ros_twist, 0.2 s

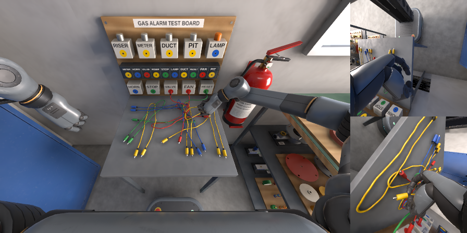R 605 -148 802, 65 48 -59, -75 49 -44, 0, tips 15 38 106, 24 51 108, 6 44 64, -13 41 58. L 407 371 945, 62 31 -73, 44 63 64, 6, tips 17 -30 107, 25 -62 109, 6 -44 75, -13 -40 67. Base. Head 0 50. Camera 128 0 1282, 65 0 -76, 0 -100 0

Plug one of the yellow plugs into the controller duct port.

right_twist: {linear: {x: -0.107, y: 0.060, z: 0.118}, angular: {x: -0.25, y: -0.37, z: 0.57}}
right_gripper: {position: 0.000}
right_thumb: {thumb_x: 0.000, thumb_y: 0.000, thumb_z: 0.000}
right_index: {index_x: 0.000, index_y: 0.000, index_z: 0.000}
right_middle: {middle_x: 0.000, middle_y: 0.000, middle_z: 0.000}
right_ring: {ring_x: 0.000, ring_y: 0.000, ring_z: 0.000}
left_twist: {linear: {x: 0.000, y: 0.000, z: 0.000}, angular: {x: 0.00, y: 0.00, z: 0.00}}
left_gripper: {position: 0.006}
left_thumb: {thumb_x: 0.000, thumb_y: 0.000, thumb_z: 0.000}
left_index: {index_x: 0.000, index_y: 0.000, index_z: 0.000}
left_middle: {middle_x: 0.000, middle_y: 0.000, middle_z: 0.000}
left_ring: {ring_x: 0.000, ring_y: 0.000, ring_z: 0.000}
cmd_vel: {linear: {x: 0.000, y: 0.000}, angular: {z: 0.00}}
head: {pan: 0.00, tilt: 0.00}
